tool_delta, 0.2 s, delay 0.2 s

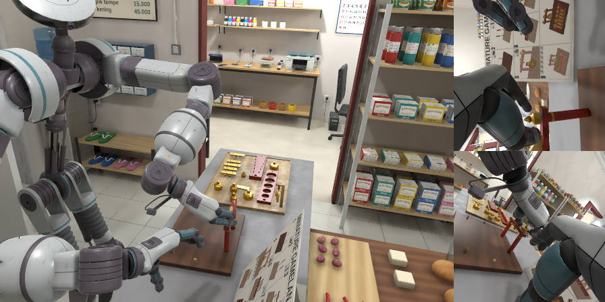R -107 626 670, 33 87 36, 58 -49 66, 119, tips 21 -14 152, 30 130 154, 6 130 154. L 21 609 851, 64 59 49, -65 8 76, 18, tips 21 -31 153, 23 -85 155, 9 -53 92. Base. Camera 1620, 1 41 91, 100 -4 0

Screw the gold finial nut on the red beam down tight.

R500500500t500500500i500500500m500500500 L478498483500500500499t501500500i500501500m500499501 B500500500
